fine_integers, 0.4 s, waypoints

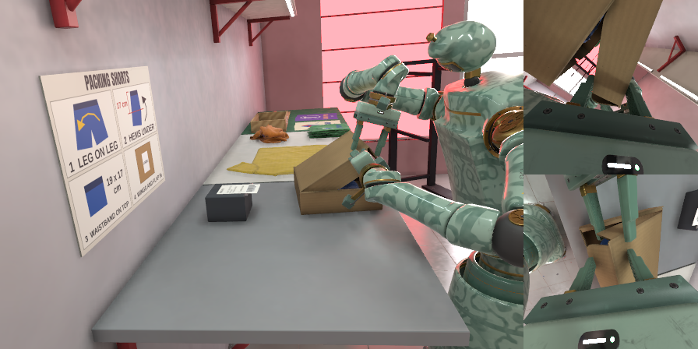R 439 34 166, 30 4 -95, 95 10 30, 57. L 458 72 136, 9 -100 -2, 52 3 85, 55. Base. Camera 603 1116 435, 11 -95 -29, -99 -10 -7
43882,3437,16552,19565,21717,3426,5746,45830,7248,13590,15174,5008,-3633,5483,0,0,0

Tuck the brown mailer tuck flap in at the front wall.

43413,3365,16994,20125,22290,2277,6028,45843,7237,13652,15179,4958,-3626,5094,-10,-12,0
